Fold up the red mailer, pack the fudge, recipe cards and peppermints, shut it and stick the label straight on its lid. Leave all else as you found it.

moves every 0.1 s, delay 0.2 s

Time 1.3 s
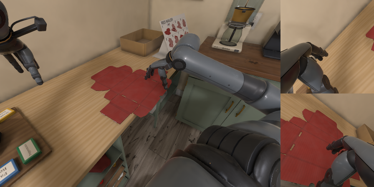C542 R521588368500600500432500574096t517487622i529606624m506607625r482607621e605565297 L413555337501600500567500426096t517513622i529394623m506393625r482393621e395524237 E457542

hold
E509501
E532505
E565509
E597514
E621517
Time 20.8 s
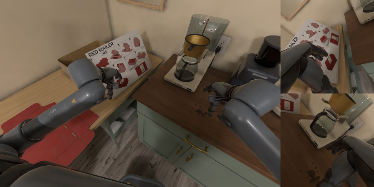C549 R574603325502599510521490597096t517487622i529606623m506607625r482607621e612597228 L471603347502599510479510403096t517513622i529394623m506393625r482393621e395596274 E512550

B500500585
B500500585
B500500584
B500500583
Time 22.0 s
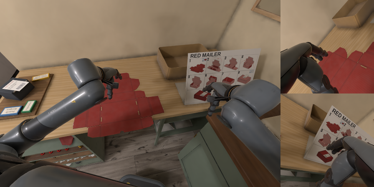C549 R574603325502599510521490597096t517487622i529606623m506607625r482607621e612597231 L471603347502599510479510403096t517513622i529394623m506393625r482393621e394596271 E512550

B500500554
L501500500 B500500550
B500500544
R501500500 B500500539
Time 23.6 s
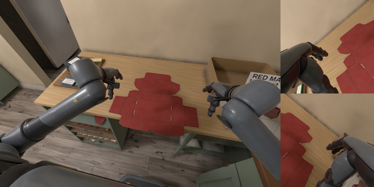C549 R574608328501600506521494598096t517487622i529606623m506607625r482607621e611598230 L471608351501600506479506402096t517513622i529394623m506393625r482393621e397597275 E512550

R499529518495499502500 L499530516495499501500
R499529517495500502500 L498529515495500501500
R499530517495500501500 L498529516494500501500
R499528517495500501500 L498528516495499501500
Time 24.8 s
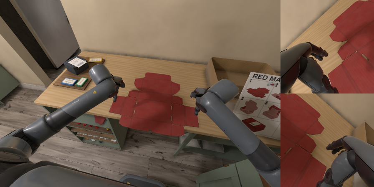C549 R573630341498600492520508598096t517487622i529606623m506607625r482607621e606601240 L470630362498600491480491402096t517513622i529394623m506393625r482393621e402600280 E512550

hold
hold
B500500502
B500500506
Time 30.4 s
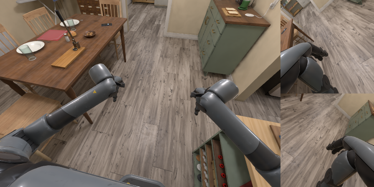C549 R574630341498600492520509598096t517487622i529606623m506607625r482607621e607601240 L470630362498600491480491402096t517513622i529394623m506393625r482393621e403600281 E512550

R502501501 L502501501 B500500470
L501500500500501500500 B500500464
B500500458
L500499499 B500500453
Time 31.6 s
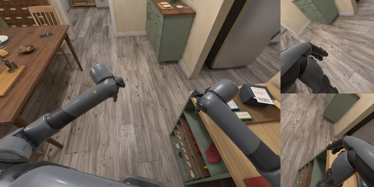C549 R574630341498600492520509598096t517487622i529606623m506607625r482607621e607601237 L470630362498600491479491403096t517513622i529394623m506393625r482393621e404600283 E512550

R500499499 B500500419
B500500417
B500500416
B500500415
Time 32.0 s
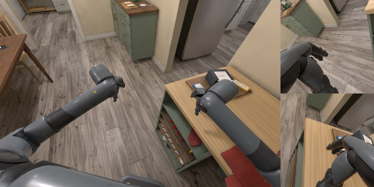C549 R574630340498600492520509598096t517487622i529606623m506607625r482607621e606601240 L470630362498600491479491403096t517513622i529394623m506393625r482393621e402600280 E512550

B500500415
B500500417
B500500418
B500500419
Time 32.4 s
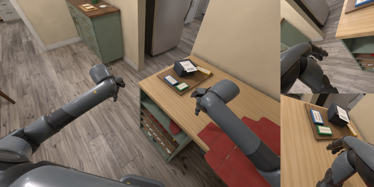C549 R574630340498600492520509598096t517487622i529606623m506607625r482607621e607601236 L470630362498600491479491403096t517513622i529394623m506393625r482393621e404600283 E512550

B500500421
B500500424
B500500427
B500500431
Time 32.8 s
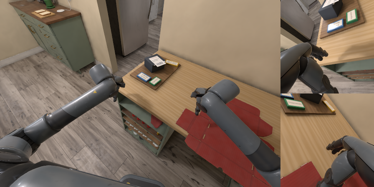C549 R574630340498600492520509598096t517487622i529606623m506607625r482607621e607601237 L470630362498600491479491403096t517513622i529394623m506393625r482393621e404600283 E512550

B500500435
B500500439
B500500443
B500500449
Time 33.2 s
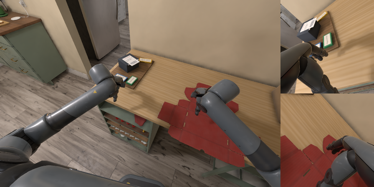C549 R574630340498600492520509598096t517487622i529606623m506607625r482607621e607601237 L470630362498600491479491403096t517513622i529394623m506393625r482393621e404600282 E512550

R499500500 B500500455
B500500460
L499500500 B500500466
B500500472
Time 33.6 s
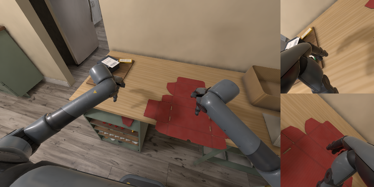C549 R574630340498600492520509598096t517487622i529606623m506607625r482607621e607601238 L470630362498600491479491403096t517513622i529394623m506393625r482393621e403600282 E512550

L499500500 B500500478
R499500501 B500500484
L499500499 B500500491
hold
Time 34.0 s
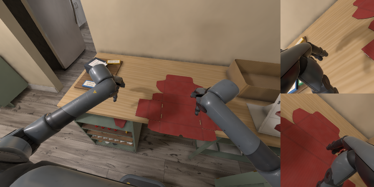C549 R574630341498600492520509598096t517487622i529606623m506607625r482607621e606601240 L470630362498600491479491403096t517513622i529394623m506393625r482393621e402600281 E512550

L499500500
hold
hold
hold
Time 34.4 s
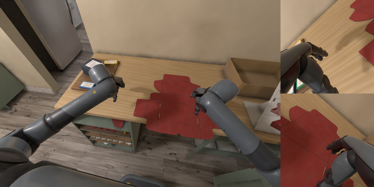C549 R574630341498600492520509598096t517487622i529606623m506607625r482607621e606601240 L470630362498600491479491403096t517513622i529394623m506393625r482393621e402600280 E512550

R517501498 L517502497
R534502496500499500500 L535503494500499500500
R541503496 L542503492
R542503496500499500500 L542504492500499500500
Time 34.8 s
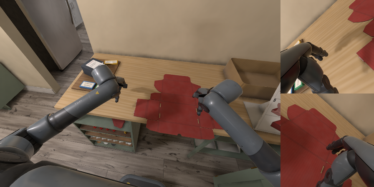C549 R583630340498600492519509598096t517487622i529606623m506607625r482607621e609600237 L480631360498600491480491402096t517513622i529394623m506393625r482393621e407602283 E512550

R540503496 L540505493
R539502495 L540504493500499500500
R539502496500499500500 L539504493
R537503496 L537503493
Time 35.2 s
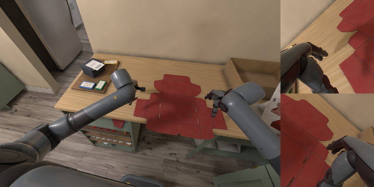C549 R599632338498600491518509598096t517487622i529606623m506607625r482607621e613596230 L495633357498600491482491402096t517513622i529394623m506393625r482393621e419606288 E512550

R523502497 L523502495
R507500499 L507501498
L499500500500499499500
R498499500500500499500
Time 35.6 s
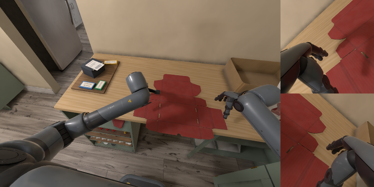C549 R609633337498600491517509598096t517487622i529606623m506607625r482607621e615594228 L505634355498600491482491402096t517513622i529394623m506393625r482393621e426607291 E512550

hold
hold
hold
R501500499 L501500499
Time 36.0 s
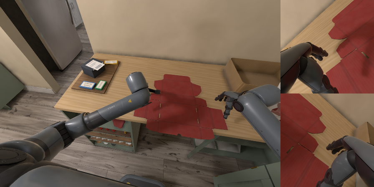C549 R609633337498600491518509598096t517487622i529606623m506607625r482607621e615594228 L505634355498600491483491402096t517513622i529394623m506393625r482393621e426607291 E512550

hold
R500499499
hold
hold
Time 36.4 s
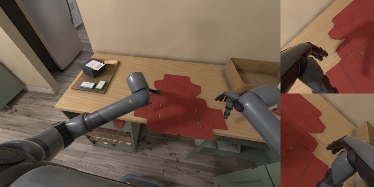C549 R609632336499600491518509598096t517487622i529606623m506607625r482607621e615593227 L506634355498600491483491402096t517513622i529394623m506393625r482393621e426607291 E512550

R500500500
R500508500 L500507500
R500523500 L500521499e496502496
R500529499 L500527499
R500524499 L500522500
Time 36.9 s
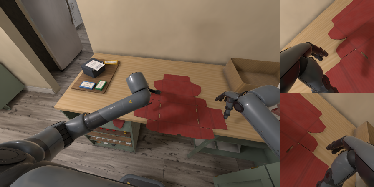C549 R609637337499600491518509598096t517487622i529606623m506607625r482607621e614595227 L506638355498600491483491402096t517513622i529394623m506393625r482393621e426608290 E512550

R500518500 L500517500
R499516500 L500516499
R499512500 L499512500
hold
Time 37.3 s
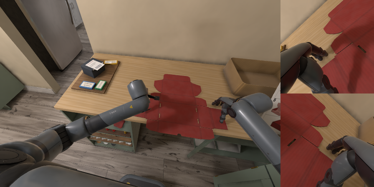C549 R609646336498600491517509598096t517487622i529606623m506607625r482607621e612598227 L506646355498600491483491402096t517513622i529394623m506393625r482393621e425609288 E512550

hold
hold
R494503500498499498500 L499502496
R488502499498499496500 L498501492
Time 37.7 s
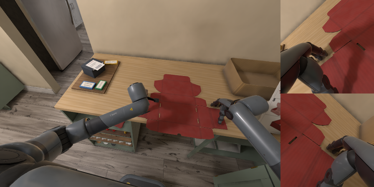C549 R609647337499600492518508598096t517487622i529606623m506607624r482607621e612598227 L506647355499600493483493402096t517513622i529394623m506393624r482393621e425609288 E512550

R485501498498500496500 L498500493
R486501497498500497500m500499501 L497500497
R482501498 L489500500m500503501
R477501499 L480501500
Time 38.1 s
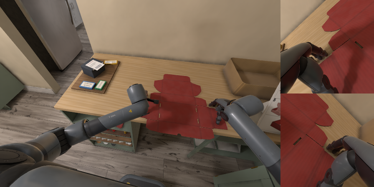C549 R604646336505599491518508598096t517487622i529606623m506608624r482607621e610599227 L505647352499600492483492402096t517513622i529394623m506391624r482393621e424610286 E512550

R474501499m500498501 L476501500
R474501499 L475501500m500502501
R474502500 L475501501
R474502500m500498500e495504507 L475501501e480492492
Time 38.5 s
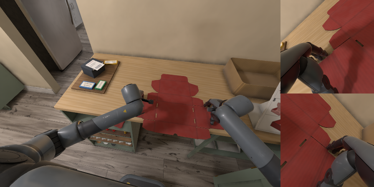C549 R594646336505599491518508598096t517487622i529606623m506607625r482607621e608602228 L496647353499600492483492402096t517513622i529394623m506393625r482393621e417609282 E512550

R474502500 L475501500
R474502500 L475501500m500501500
R474502499 L475501501
R474502500499500500500 L475501501499501500500
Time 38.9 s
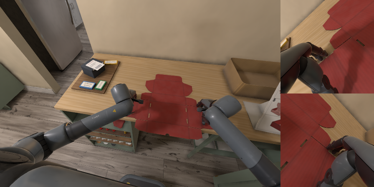C549 R584646336505599491518508598096t517487622i529607623m506606625r482607621e605605231 L486647353499600492483492402096t517513622i529394623m506394625r482393621e408606278 E512550

R474502500i500499500 L475501501
R475502499m500500499 L476501500
R477502499 L478501500m500499500
R482502498499500501500m500501500 L481501499
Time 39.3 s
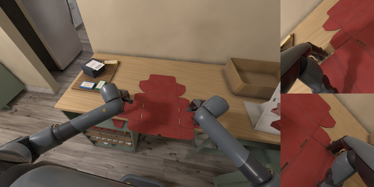C549 R572646336506599491518507598096t517487622i529606623m506606625r482607621e601608233 L474647353499600492482492402096t517513622i529394623m506394625r482393621e401602274 E512550

R494502495499500503500 L489501497
R504502491499500504500i500498501 L496501495
R510501490499500504500 L499501494
R511498491500500504500i500497501 L500498495m500502500
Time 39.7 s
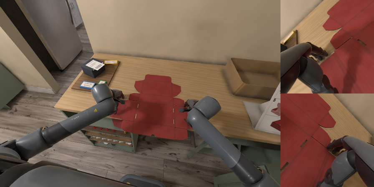C549 R569646334503600492518508598096t517487622i529607623m506608624r482607621e600609232 L469647352499600492482492402096t517513622i529394623m506392625r482393621e398600270 E512550

R508484499500499503500 L503483499
R506469509501497502500i500499500m500498500 L507470502501502500500
R508475515504492501500i500502500m500499500 L517477491502507500500e498495506
R511491516506487502500 L528491475503511499500e499500498
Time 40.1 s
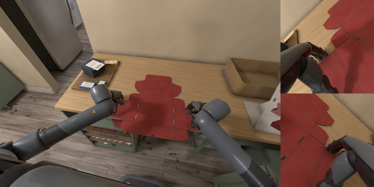C549 R572639334498600493515507599096t517487622i529604624m506607625r482607621e603606230 L470640351499600492481492402096t517513622i529394623m506393625r482393621e397599271 E512550

R513498516508485503500 L534499466504513499500e501504493
R513499516509484503500 L536501464504513498500
R513501517509483502500 L535502465504514498500m500499500
R513501518509483502500 L534504465504514498500
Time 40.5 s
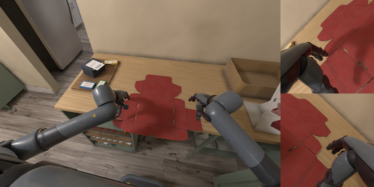C549 R576637340496600502496498600096t517487622i529606623m506607624r482607621e607602230 L481638340499600497465497406096t517513622i529394623m506393625r482393621e397600269 E512550

R512501518509484503500 L530506463506512497500
R513500517509484503500 L526508461508510495500
R514500516509484503500 L521512460510508493500
R513500517509484503500 L516515459511506491500
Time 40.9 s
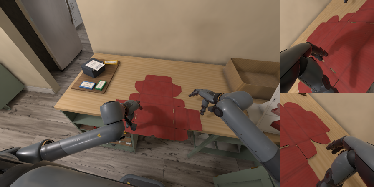C550 R581638348490599513471485594096t517487622i529606623m506607624r482607621e612597232 L495640323503600506448507415096t517513622i529394623m506393625r482393621e398604262 E512550

R513501517509484503500 L514517458512506490500e495499450
R514500517508484503500 L513517458513506490500e498496448
R514500517508484503500 L513517459513505490500e503495444
R511501515508485502500 L513517461512505491500e509494445
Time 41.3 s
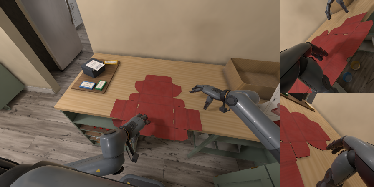C549 R587638356482596523450471582096t517487622i529606623m506607625r482607621e614592240 L503646306518596523442529424096t517513622i529394623m506393625r482393621e397604241 E512550

R507500509505490501500 L509513473507504494500e508496464
R502500503 Le503498487
R500500501500500500500 L499503500
hold
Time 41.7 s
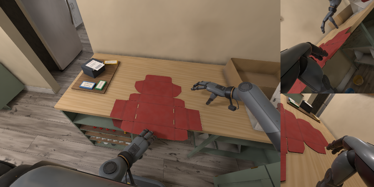C549 R591638362475593527437463568096t517487622i529606623m506607625r482607621e612593247 L508651293529589535442546432096t517513622i529394623m506393625r482393621e399603225 E512550

hold
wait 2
L499500501
R498500501 L498500501
hold
